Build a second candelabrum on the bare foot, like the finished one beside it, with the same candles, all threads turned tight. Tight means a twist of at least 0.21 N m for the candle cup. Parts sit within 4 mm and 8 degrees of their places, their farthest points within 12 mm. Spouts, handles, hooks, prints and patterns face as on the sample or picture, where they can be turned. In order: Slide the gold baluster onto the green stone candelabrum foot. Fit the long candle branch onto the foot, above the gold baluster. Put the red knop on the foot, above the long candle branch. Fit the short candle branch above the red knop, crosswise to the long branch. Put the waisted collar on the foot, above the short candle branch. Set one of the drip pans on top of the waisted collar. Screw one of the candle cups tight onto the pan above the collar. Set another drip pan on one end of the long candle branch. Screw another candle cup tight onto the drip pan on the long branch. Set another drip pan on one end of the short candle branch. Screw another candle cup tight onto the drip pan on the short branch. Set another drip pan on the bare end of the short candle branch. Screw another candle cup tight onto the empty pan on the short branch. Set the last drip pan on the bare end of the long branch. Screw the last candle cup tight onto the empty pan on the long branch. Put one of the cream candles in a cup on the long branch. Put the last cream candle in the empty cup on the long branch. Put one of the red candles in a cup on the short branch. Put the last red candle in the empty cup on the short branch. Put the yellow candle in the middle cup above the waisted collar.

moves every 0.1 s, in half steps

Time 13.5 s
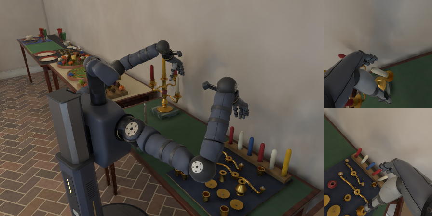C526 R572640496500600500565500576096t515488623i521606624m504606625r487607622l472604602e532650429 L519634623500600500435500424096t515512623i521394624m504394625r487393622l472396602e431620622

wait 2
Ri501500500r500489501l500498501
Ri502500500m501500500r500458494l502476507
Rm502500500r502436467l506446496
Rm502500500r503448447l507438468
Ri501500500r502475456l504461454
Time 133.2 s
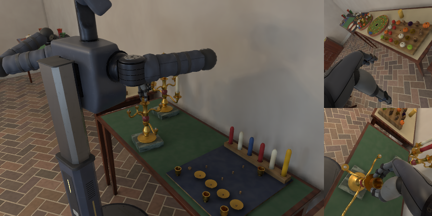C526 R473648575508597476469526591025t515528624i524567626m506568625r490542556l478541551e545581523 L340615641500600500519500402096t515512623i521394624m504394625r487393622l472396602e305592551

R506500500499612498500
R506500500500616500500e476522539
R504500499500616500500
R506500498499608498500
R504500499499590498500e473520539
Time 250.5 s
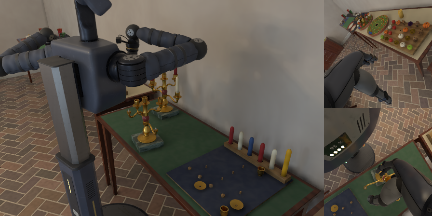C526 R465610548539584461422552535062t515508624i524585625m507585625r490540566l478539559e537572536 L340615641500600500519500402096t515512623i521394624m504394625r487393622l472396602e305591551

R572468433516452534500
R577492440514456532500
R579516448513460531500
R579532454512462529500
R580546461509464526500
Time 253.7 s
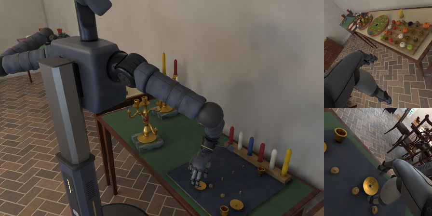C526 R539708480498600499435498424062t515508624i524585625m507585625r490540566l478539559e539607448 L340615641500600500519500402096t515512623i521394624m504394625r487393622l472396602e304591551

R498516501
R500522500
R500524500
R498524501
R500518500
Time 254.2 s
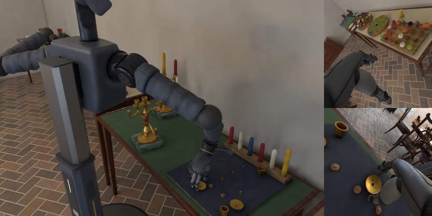C526 R539714480498600499435498424062t515508624i524585625m507585625r490540566l478539559e538611450 L340615641500600500519500402096t515512623i521394624m504394625r487393622l472396602e304591551

R500512500
R500508500
hold
hold
R499504498498500501500t500505500i500494500m500495500
hold
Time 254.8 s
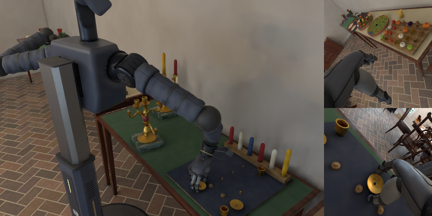C526 R539715480498600499435498424061t515508624i523584625m507584625r490540566l478539559e538612451 L340615641500600500519500402096t515512623i521394624m504394625r487393622l472396602e304591551

Rm500495500
Rt500506500i500495500m500495500
Ri500495500m500495500
Rt500501500m500495500
Ri500496500m500495500
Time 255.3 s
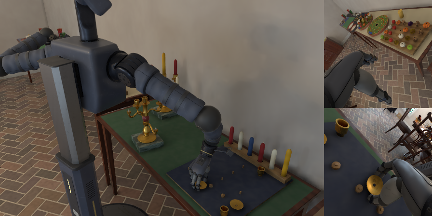C526 R539715480499600499435498424052t515509624i524576625m507576625r490540566l478539559e538612451 L340615641500600500519500402096t515512623i521394624m504394625r487393622l472396602e305591551

Ri500496500m500495500
Ri500496500m500495500
Ri500496500m500499500
Ri500496500
R500502500t500504500i500501500m500498499
Rt500506500i500501500r500500498l501500499
Ri499500500l501500498
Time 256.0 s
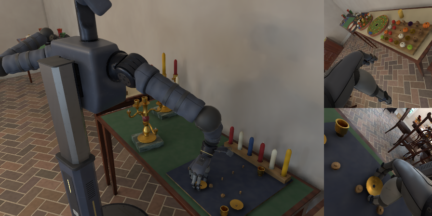C526 R539715480498600499435498424049t515508624i524572625m507572625r490540565l479539559e538612451 L340615641500600500519500402096t515512623i521394624m504394625r487393622l472396602e304591551

Ri500499500r500500497
Rm500497500
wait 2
Rt500503500m500499499
Rt500501500i499500500m500500499
Rt500498500i500502500m500502500
Rt500497500i500503500m500503500
Rt500495500i500505500m500504500
R500500500t500491500i500512500m500512500r500500501l500500501
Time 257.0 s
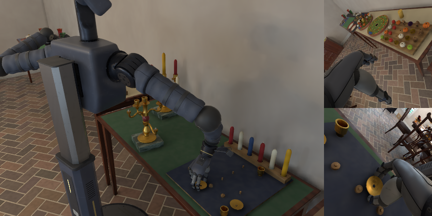C526 R539715480498600498435498424053t515507624i524575625m507575625r490540563l479539557e538612451 L340615641500600500519500402096t515512623i521394624m504394625r487393622l472396602e305591551

Rt500490500i500512500m500513500r500500502
Rl500500502
Rt500501500
Rr500500501
Rt500504500
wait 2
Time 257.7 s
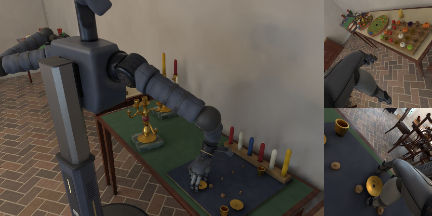C526 R539715480498600498435497424071t515501624i524587625m507587625r490540566l479539559e538613451 L340615641500600500519500402096t515512623i521394624m504394625r487393622l472396602e304591551

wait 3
R502492499t500503501m500499500
R502478499498500501500t500505501i500499500m500498500r500500499l500500499
R501458502494500508500r500500498l500500498
R502446506488498513500t500502500i500498500r499500500l500500501e513484510
R505448509485500513500t500502499i500499500r500500501l500500501
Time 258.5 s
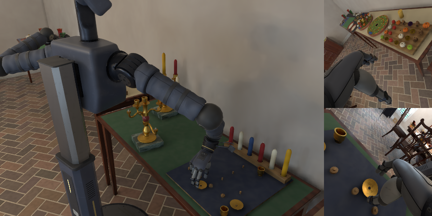C526 R539707480493600493436490424065t515506625i524586625m507586625r490540565l479539558e539609451 L340615641500600500519500402096t515512623i521394624m504394625r487393622l472396602e305591551

R506462508487502506500
R503494503502502496500t500499500i500499500m500499500
R500522500517500486500t500501500i500499500
R500530497517500486500i501500500
R500524500i500501500
